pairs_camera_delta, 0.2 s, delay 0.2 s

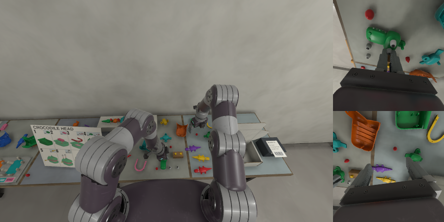R 212 125 910, 0 65 76, 92 -31 26, 94. L -3 303 859, 31 58 75, -16 -75 64, 13. Base. Head -2 49. Camera 894, 0 -65 -76

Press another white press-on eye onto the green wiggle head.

R: position x=+0 y=+0 z=+0 | L: position x=+0 y=+7 z=+6 grip=-13 | base forward=+0 left=+0 turn_left=+0.0
